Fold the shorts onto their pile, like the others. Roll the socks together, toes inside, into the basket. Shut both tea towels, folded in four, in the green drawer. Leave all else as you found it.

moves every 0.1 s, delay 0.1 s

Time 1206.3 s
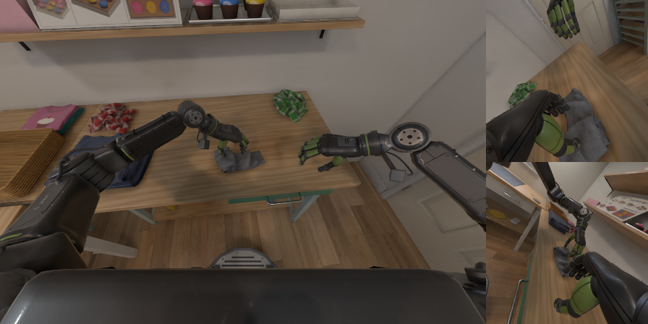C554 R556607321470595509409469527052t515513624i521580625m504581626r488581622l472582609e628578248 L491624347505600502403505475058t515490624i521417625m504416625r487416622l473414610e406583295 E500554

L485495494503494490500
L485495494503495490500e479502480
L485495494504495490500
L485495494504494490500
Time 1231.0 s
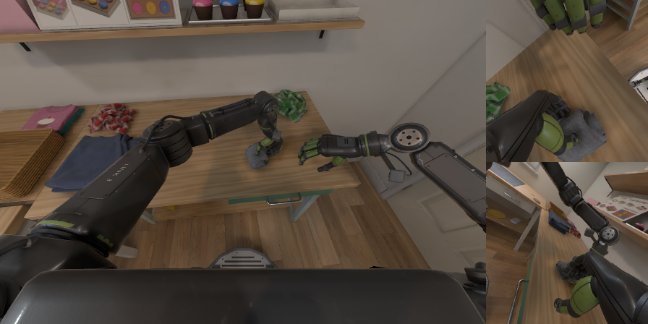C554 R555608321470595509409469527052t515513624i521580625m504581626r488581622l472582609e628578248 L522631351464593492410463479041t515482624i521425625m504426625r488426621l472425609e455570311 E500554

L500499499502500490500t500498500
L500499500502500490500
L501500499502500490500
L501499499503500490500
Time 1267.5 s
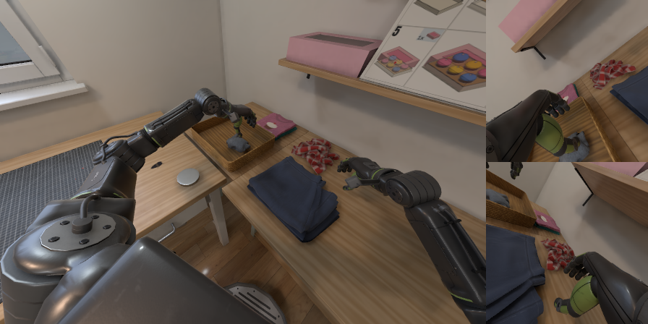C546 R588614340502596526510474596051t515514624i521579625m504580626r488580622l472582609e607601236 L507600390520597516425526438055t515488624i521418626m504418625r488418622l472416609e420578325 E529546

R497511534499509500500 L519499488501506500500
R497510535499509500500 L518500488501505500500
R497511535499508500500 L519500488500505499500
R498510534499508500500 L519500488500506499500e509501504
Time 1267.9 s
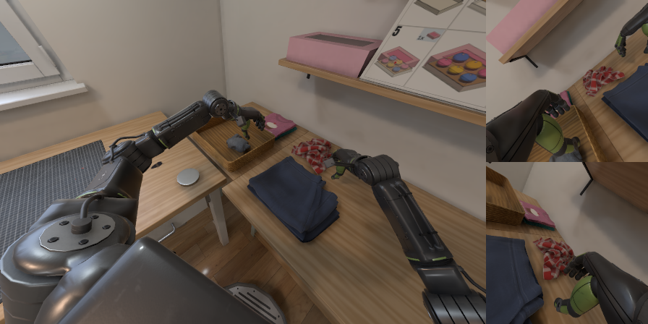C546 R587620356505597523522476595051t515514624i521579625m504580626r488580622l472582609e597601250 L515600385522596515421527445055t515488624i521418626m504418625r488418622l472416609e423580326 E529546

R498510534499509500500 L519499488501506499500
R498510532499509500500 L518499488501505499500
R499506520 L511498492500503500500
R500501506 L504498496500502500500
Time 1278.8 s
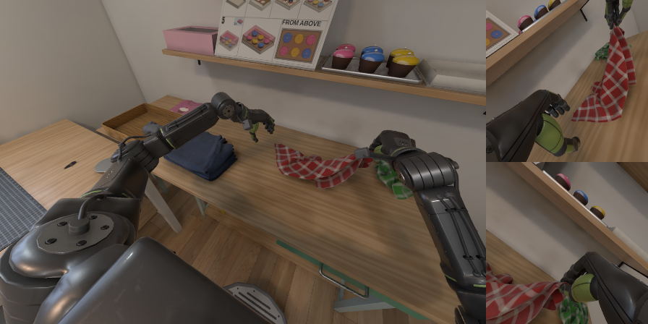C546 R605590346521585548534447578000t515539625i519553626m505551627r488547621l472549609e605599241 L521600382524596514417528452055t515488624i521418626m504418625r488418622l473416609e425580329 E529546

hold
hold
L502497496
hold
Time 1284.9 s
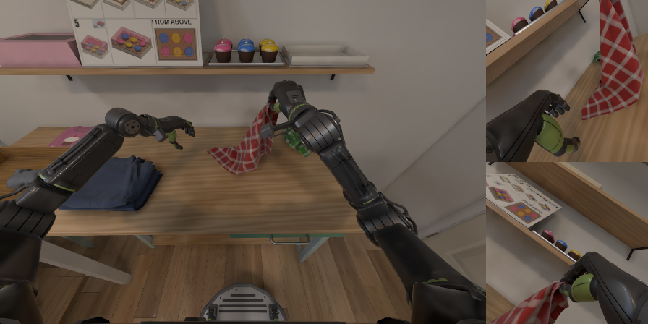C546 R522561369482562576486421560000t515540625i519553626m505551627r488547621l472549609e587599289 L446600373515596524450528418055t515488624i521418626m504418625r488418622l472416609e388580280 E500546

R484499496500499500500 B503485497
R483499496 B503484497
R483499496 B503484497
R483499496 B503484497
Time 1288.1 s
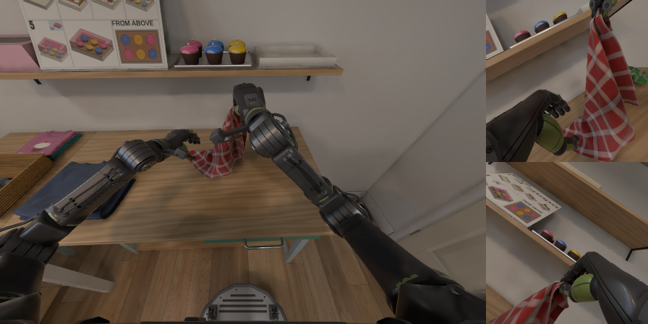C546 R496561365480561576484421559000t515540625i519553626m505551627r488547621l472549609e566600296 L457602361527588539492542410049t515485624i521421626m504421625r488420622l473418609e388592270 E500546

L514501485503488491500
L513502485503488492500
L513502485502487492500
L514501485502488492500
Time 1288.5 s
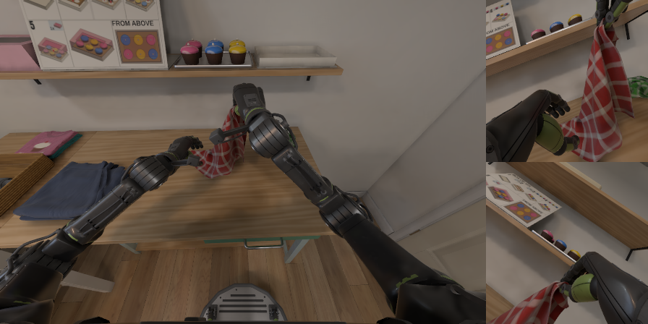C546 R496561365480561576484421559000t515540625i519553626m505551627r488547621l472549609e566600296 L462603355531582548515545412050t515485624i521421626m504421625r488420622l473418609e394602267 E500546

L518502489503488492500
L523503493503488492500e533524504
L526502495502488492500e537522506
L526501496502489492500
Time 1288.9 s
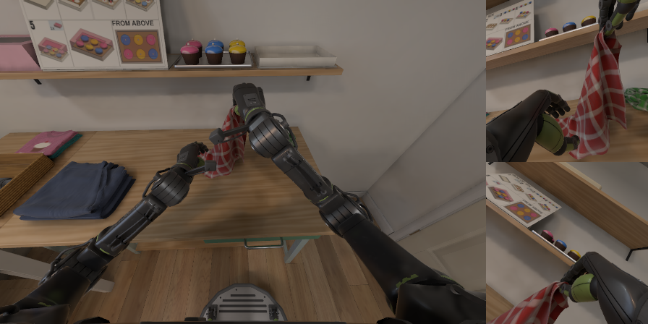C546 R496561365480561576484421559000t515540625i519553626m505551627r488547621l472549609e566600296 L472604351531576557539545420050t515485624i521421626m504421625r488420622l473418609e409615267 E500546

L525502495502489492500
L525503495503488492500
L525502495503488492500
L525502495503488492500
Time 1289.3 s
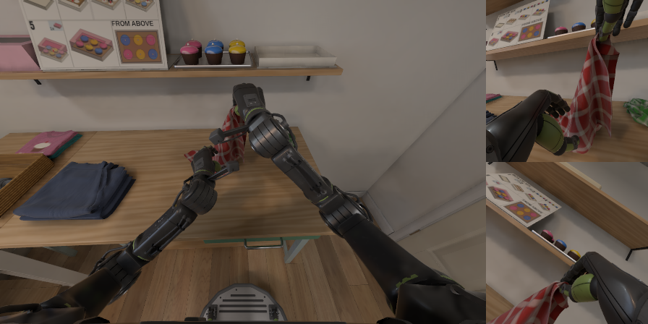C546 R496561365480561576484421559000t515540625i519553626m505551627r488547621l472549609e566600296 L481605350530570565555542428050t515485624i521421626m504421625r488420622l473418609e422621267 E500546

L525502495502488492500e537508500
L525502495502489492500e536505501
L524502496503489492500e536504499
L523503495502489492500e534503498
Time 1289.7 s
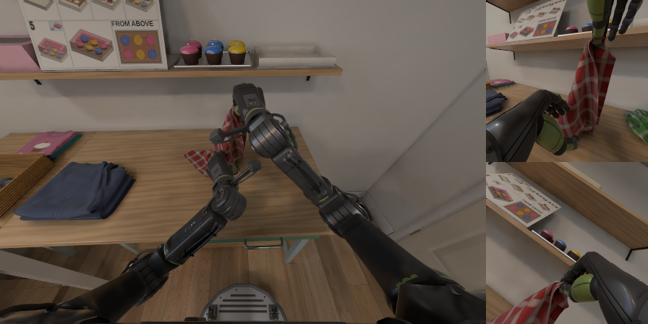C546 R496561365480561576484421559000t515540625i519553626m505551627r488547621l472549609e565600296 L491606349526565572572537441050t515485624i521421626m504421625r488420622l473418609e439625267 E500546

L514500496501493495500e522500499
L505499498
hold
hold
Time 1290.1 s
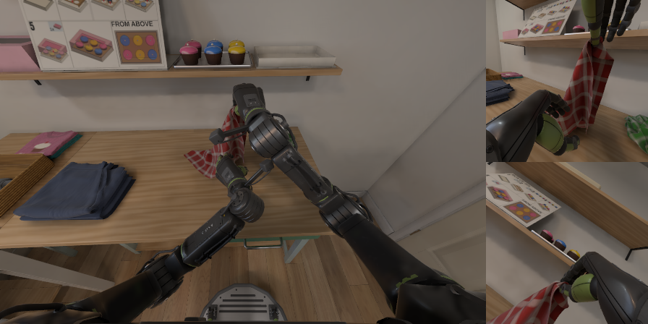C546 R496561365480561576484421559000t515540625i519553626m505551627r488547621l472549609e565600296 L496606348523562575579533448050t515485624i521421626m504421625r488420622l473418609e448626266 E500546

hold
hold
hold
hold
L501501504501499500500t500499500r500503500l500503500
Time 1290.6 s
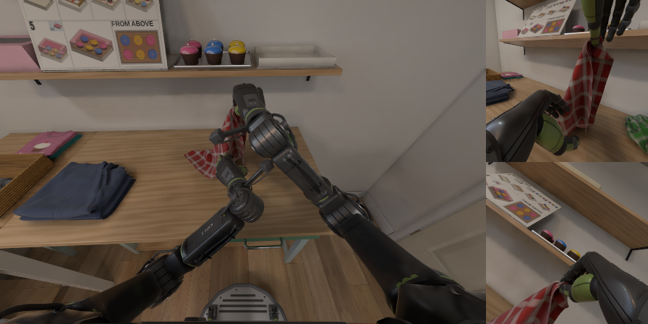C546 R496561365480561576484421559000t515540625i519553626m505551627r488547621l472549609e565600296 L496607348524562575579533448050t515485624i521421626m504421625r488420622l473418609e449626266 E500546

L503503508502497500500t500492499i500504499m500502500
L504504509501496500500t500497500i500503500m500503500
L504504509501496500500t501490499i500506500
L503504509501497499500t500502500i500501500e504496508
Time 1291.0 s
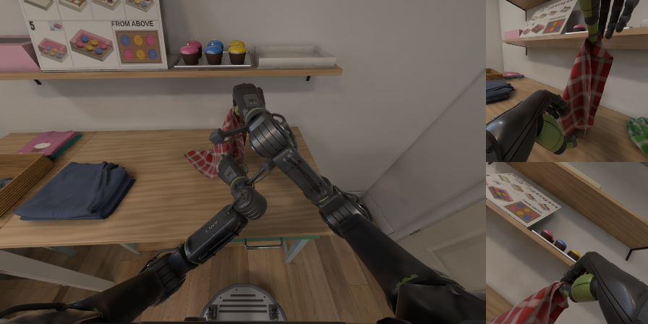C546 R496561365480561576484421559000t515540625i519553626m505551627r488547621l472549609e566600296 L497608351521561576580534451043t515481624i521423625m504422625r488423622l473421609e451625267 E500546

L503504509501497499500i500499500e502495511
L503504509501496500500e502494511
L504504509501496500500e503494511
L504504509501497500500e503493511
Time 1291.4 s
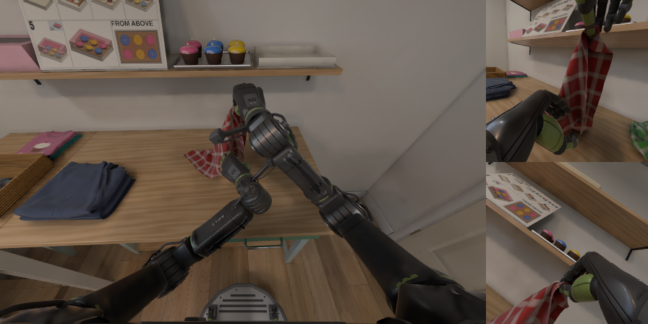C546 R496561365480561576484421559000t515540625i519553626m505551627r488547621l472549609e565600296 L498610356517560578583534456043t515482624i521424625m504424625r488423622l473421609e452623271 E500546

L503505508501497500500e502494510
L502505509e500494510
L501507510e498494510
L500507510e497494509
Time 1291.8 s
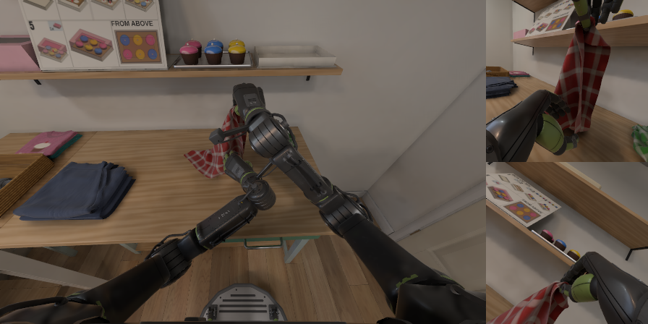C546 R496561365480561576484421559000t515540625i519553626m505551627r488547621l472549609e565600296 L500613360514559580585535460044t515482624i521424625m504424625r488423622l473421609e453621275 E500546

L500507509e497494509
L501506509e498494509
L501507510e499494509
L501507510e501495507
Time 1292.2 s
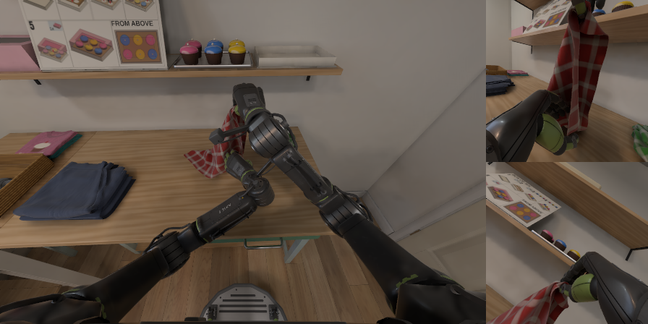C546 R496561365480561576484421559000t515540625i519553626m505551627r488547621l472549609e565600296 L500616365514559580585535460044t515482624i521424625m504424625r488423622l473421609e452618279 E500546

L500506509e502496504
L500503505e502498502
Le501499501
hold
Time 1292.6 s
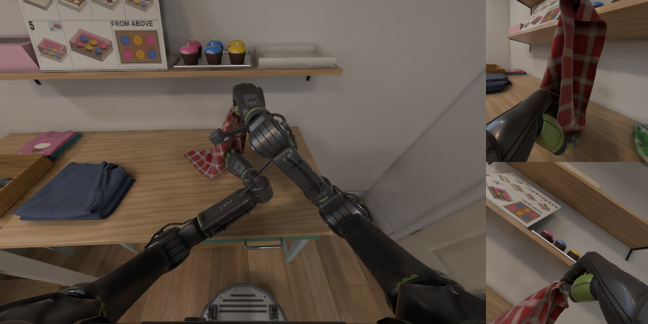C546 R496561365480561576484421559000t515540625i519553626m505551627r488547621l472549609e565600296 L500619369514559580585535460044t515482624i521424625m504424625r488423622l473421609e452617280 E500546

hold
hold
hold
hold
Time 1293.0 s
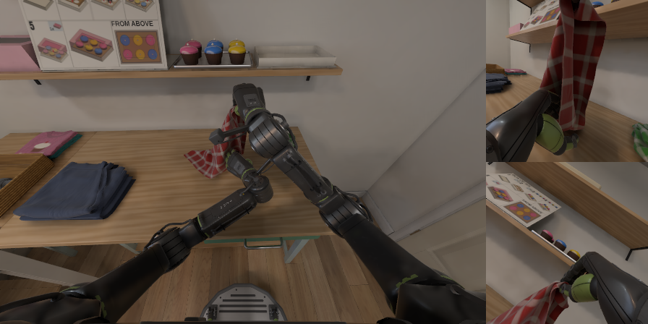C546 R496561365480561576484421559000t515540625i519553626m505551627r488547621l472549609e565600296 L501619369514559580585535460044t515482624i521424625m504424625r488423622l473421609e452617281 E500546

hold
hold
Lt500496500i500505500m500505500r500505500l500505500
hold
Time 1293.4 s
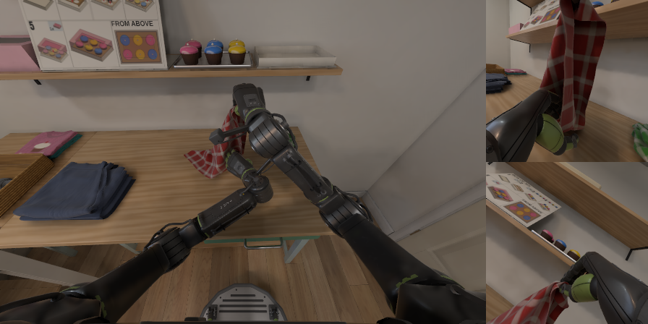C546 R496561365480561576484421559000t515540625i519553626m505551627r488547621l472549609e565600296 L500619369514559580585535460044t515482624i521424625m504424625r488423622l473421609e452617280 E500546

Li500505500m500505500r500505500l500505500
Lt500497500i500505500m500505500r500505500l500505500
Lt500497500i500505500m500505500r500505500l500505500
Li500505500m500505500r500505500l500505500
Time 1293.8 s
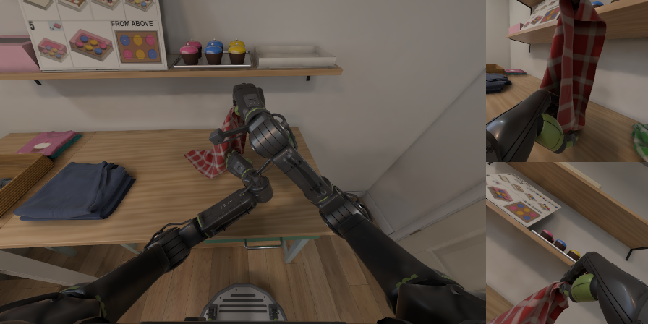C546 R496561365480561576484421559000t515540625i519553626m505551627r488547621l472549609e565600296 L500619369514559580585535460033t515478624i521430625m504430625r488429622l473427609e452617281 E500546

Lt500497500i500505500m500505500r500505500l500505500
Lt500497500i500505500m500505500r500505500l500505500
Lt500497500i500505500m500505500r500505500l500505500
Lt500497500i500506500m500505500r500505500l500505500
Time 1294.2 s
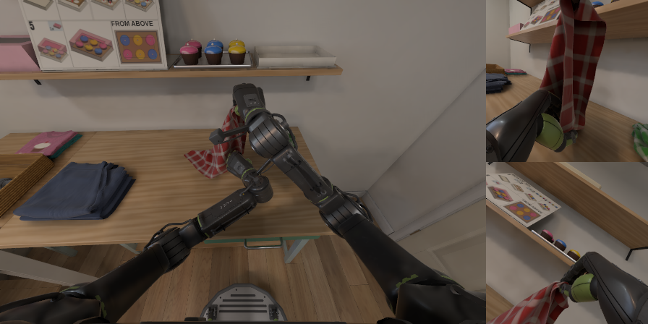C546 R496561365480561576484421559000t515540625i519553626m505551627r488547621l472549609e565600296 L500619369514559580585535460023t515475624i521437626m504437625r488436622l473434609e452617281 E500546

Lt500496500i500506500m500505500r500505500l500505500
Li500506500m500505500r500505500l500505500
Lt500496500i500506500m500505500r500505500l500505500
Lt500496500i500506499m500505500r500505500l500505500
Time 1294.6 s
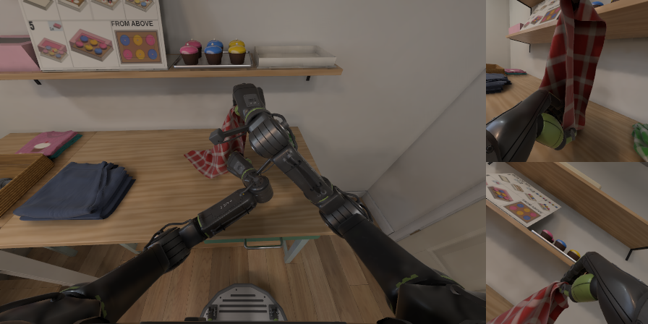C546 R496561365480561576484421559000t515540625i519553626m505551627r488547621l472549609e565600296 L500619369514559580585535460012t515471624i521444626m504443625r488442622l472440609e452617281 E500546

Lt500496500i500506499m500505500r500505500l500505500
Lt500496500i500505499m500505500r500505500l500505500
Lt499496500i500504499m500505500r500505500l500505500
Lt499496500m500504500r500504500l500504500
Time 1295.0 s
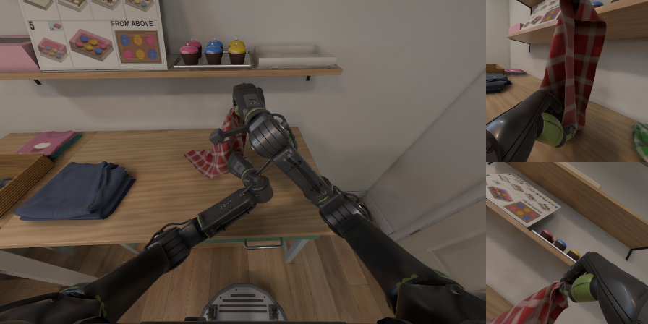C546 R496561365480561576484421559000t515540625i519553626m505551627r488547621l472549609e565600296 L500619369514559580585535460001t516466624i521451625m504449625r488449622l472447609e452617281 E500546

Lt500495500
Lt500494500
Lt500493500
Lt500492499
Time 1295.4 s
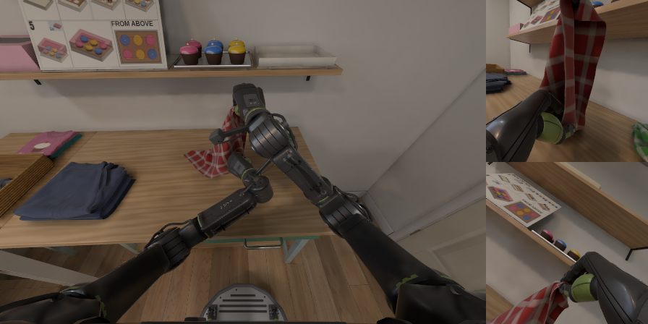C546 R496561365480561576484421559000t515540625i519553626m505551627r488547621l472549609e565600296 L500619369514559580585535460000t515464625i521450625m504453626r488453622l472451609e452617281 E500546

Lt501489496i499505498m500503498
Lt503477491i499512495m501507496
Lt504466483i498519491m501510494
Lt505465482i497520491m501510494
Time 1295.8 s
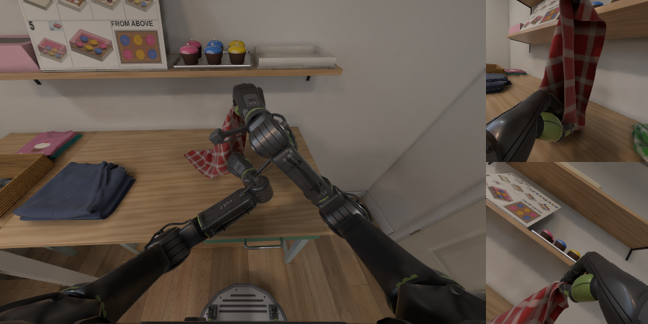C546 R496561365480561576484421559000t515540625i519553626m505551627r488547621l472549609e565600296 L501619369514559580585535460000t515461625i522450625m504452626r488453622l472451609e452617281 E500546

hold
hold
hold
hold
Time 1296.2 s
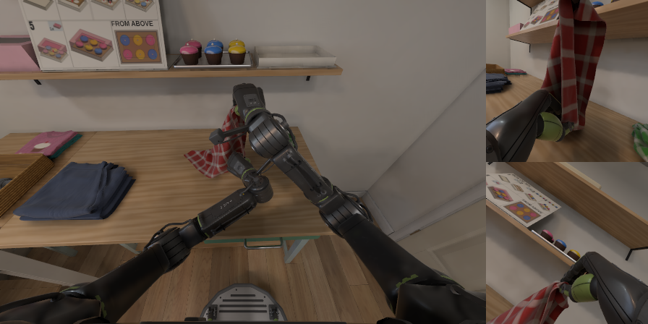C546 R496561365480561576484421559000t515540625i519553626m505551627r488547621l472549609e565600296 L501619369514559580585535460000t515458624i522451625m505452626r488453622l472451609e452617281 E500546

Lm500511494
hold
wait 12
R503496497e506497502 L494494491502503505500
R506493495501499500500e511494502 L488488484503507510500
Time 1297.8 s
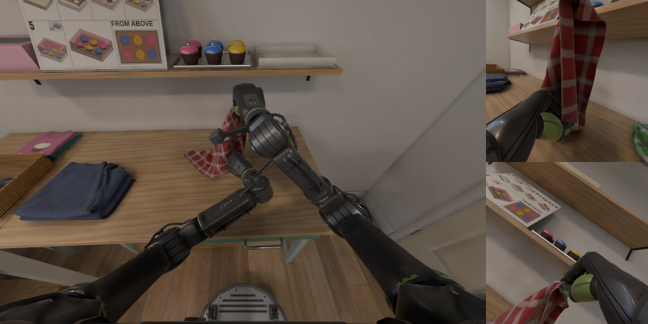C546 R496561365480561576484421559000t515540625i519553626m505551627r488547621l472549609e565600296 L500619368514559580584535459000t515458624i522451625m505452626r488453622l472451609e452617280 E500546

R507492494e512495501 L484486481504509512500
R507492494501499501500e509498500 L484486480504510512500
R508493495501500501500e508498500 L485488480503510512500
R508492495502500500500e507499499 L485487481503509512500
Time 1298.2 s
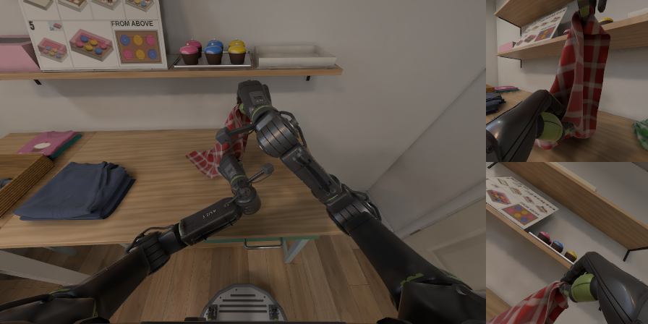C546 R500558363478560577484420558000t515540625i519553626m505551627r488547621l472549609e570598296 L494613360515557581570552451000t514458624i522451625m505452626r488453622l472451609e439618278 E500546

R508492495501499500500e507499499 L485486481504509512500
R507494494501499501500e507499499 L486486482504509511500
R506492494e506498500 L485484486503508510500
R505491495501500500500 L484480491503507509500
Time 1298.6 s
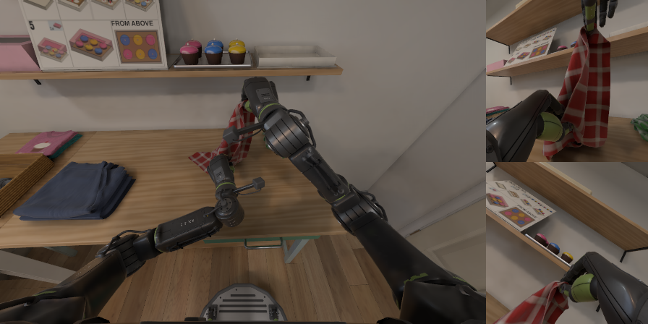C546 R503555361477559578484419556000t515540625i519553626m505551627r488547621l472549609e573598296 L488608353516555582553565445000t514458624i522452625m505452626r488453622l472451609e425617276 E500546

R505490496 L484478493503506508500
R505491495501499500500 L484478494502506508500
R505490495 L485478494502506508500e472482502
R504491495 L485478493502506508500
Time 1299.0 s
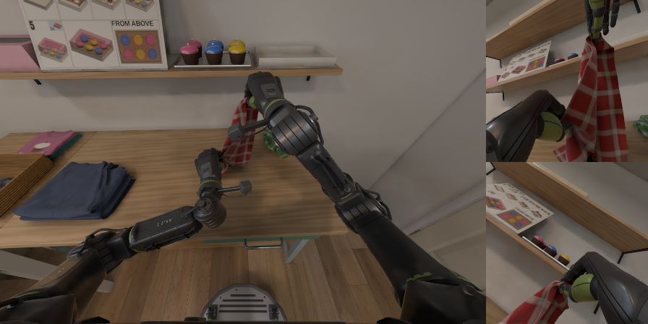C546 R505552360477558578483418555000t515540625i519553626m505551627r488547621l472549609e575596296 L481599350517555582539573443000t514458624i522452625m505452626r488453622l472451609e413612276 E500546

R504490495501500501500 L484478493503507508500
R505491495 L484478493503507508500
R505491494501500500500 L484478493502506508500
R505491495501499500500 L485478493502506508500
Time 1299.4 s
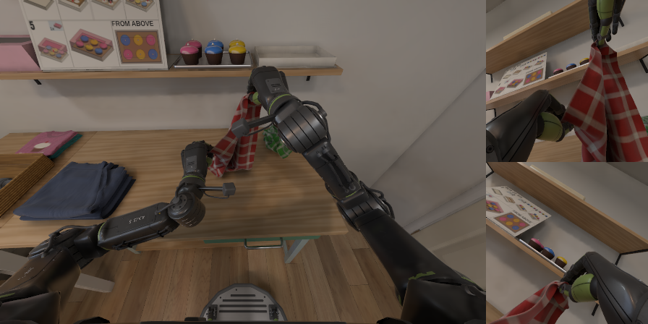C546 R507548358476557579483418554000t515540625i519553626m505551627r488547621l472549609e576594297 L473589347519554582523579443000t514458624i522452625m505452626r488453622l472451609e398601274 E500546

R505490495 L485478494503506508500
R505490495501500500500 L486478494503506508500
R504491495501500500500 L488476495502505506500e478473496
R504492495 L491475497501504505500
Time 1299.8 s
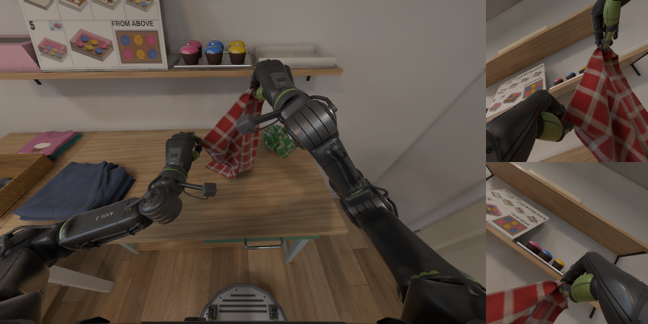C546 R509544357476556579483417553000t515540625i519553626m505551627r488547621l472549609e577593298 L468580345520553582510583444000t514458624i522452625m505452626r488453622l472451609e389593272 E500546

R504491495501500501500 L493474499501503504500
R504491494 L493474500501503504500
R503491494501500500500 L493474499501503504500
R503491495501500500500 L492474499502503504500
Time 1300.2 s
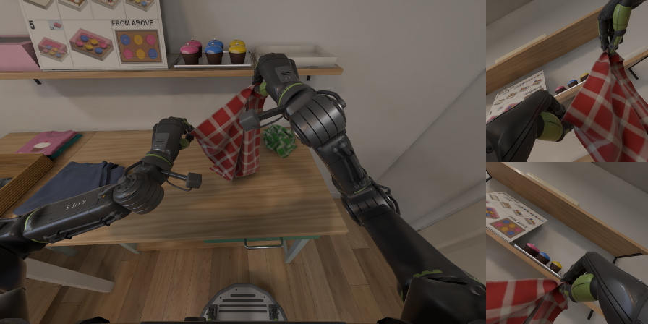C546 R510541355475555580484417553000t515540625i519553626m505551627r488547621l472549609e577591299 L464570345520553582502584445000t514458624i522452625m505452626r488453622l472451609e383583271 E500546

R503491495 L492474499502504504500
R504491494501500501500 L493473499501504504500
R504491494 L493473499501503504500
R504492495501500500500 L493474499502503504500e491478493
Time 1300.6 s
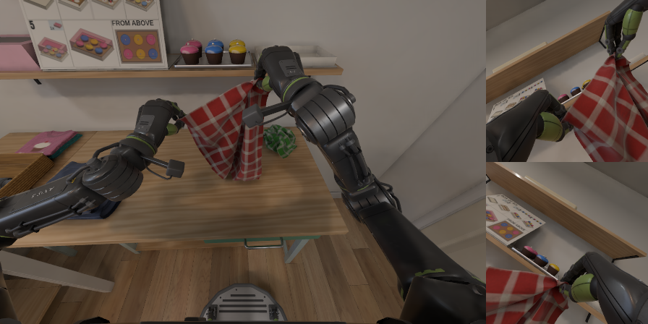C546 R511537353475554580484416552000t515540625i519553626m505551627r488547621l472549609e578589300 L460558346522553582495584447000t513458624i522452625m505451626r488453622l472451609e379575269 E500546

R504492495 L492474499502503504500t506469484
R503491495 L493475499501503504500
R503492495 L496478499
R502493496 L499481500
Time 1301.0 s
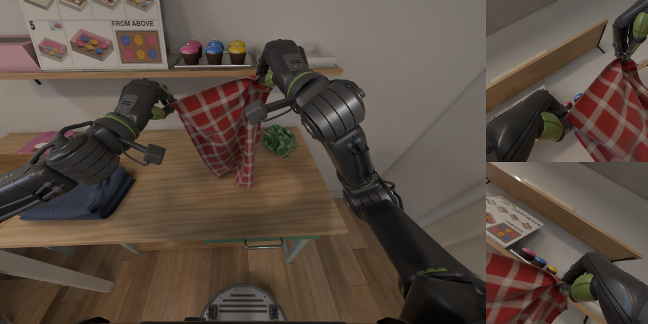C546 R512534352475553581484415551000t515540625i519553626m505551627r488547621l472549609e578588301 L457548346522553582488585449000t513457624i522452625m505451626r488453622l472451609e375566266 E500546

R502495498 L500484501500500501500
R502495498 L500484501
R502494497501500501500 L500483500
R501493497 L500483500
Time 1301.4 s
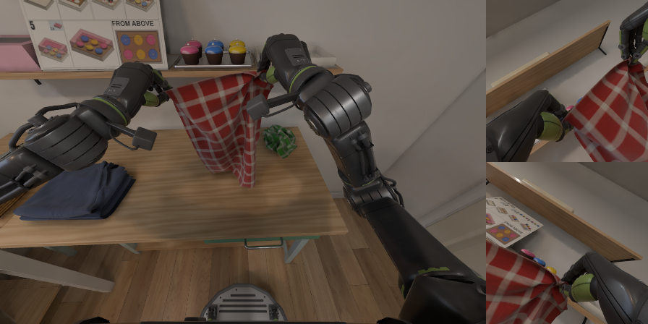C546 R512532351475553581484415551000t515540625i519553626m505551627r488547621l472549609e577586301 L456541347522553582487585448000t513457624i522452625m505451626r488453622l472451609e376562268 E500546

R502494497 L500484500
R502494497 L500484500
R502494497 L500483500
R502494497 L500483501
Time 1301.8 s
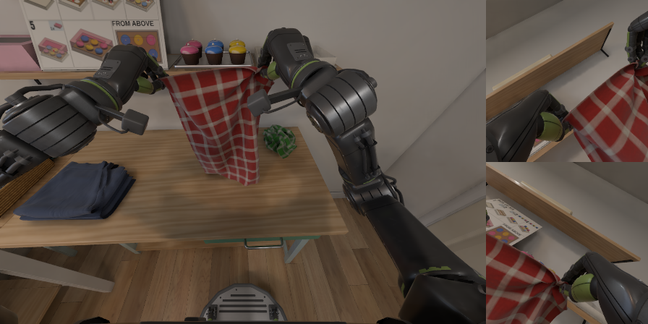C546 R512530350475553581484415550000t515540625i519553626m505551627r488547621l472549609e577584302 L456534347522553582487585448000t513457624i522452625m505451626r488453622l472451609e376560270 E500546

R502494497 L500483501
R502494497 L500485500
L500490499
hold
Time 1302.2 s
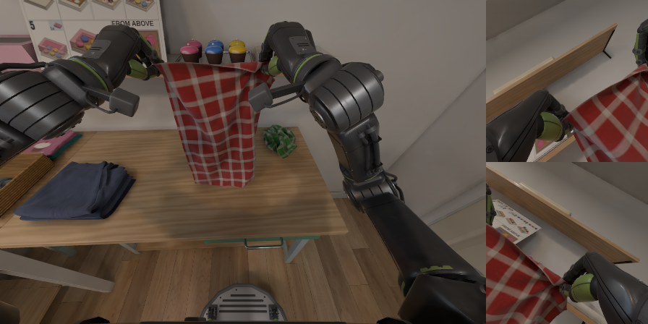C546 R513528349475553581484415550000t515540625i519553626m505551627r488547621l472549609e577583303 L455529348522553582487585448000t513457624i522452625m505451626r488453622l472451609e377558271 E500546

hold
hold
hold
hold
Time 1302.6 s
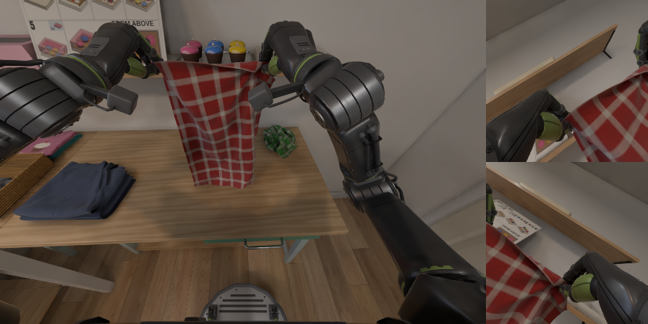C546 R513528349475553581484415550000t515540625i519553626m505551627r488547621l472549609e577583303 L455528348522553582487585449000t513457624i522452625m505451626r488453622l472451609e377558271 E500546

L502499499
hold
L502500498
hold
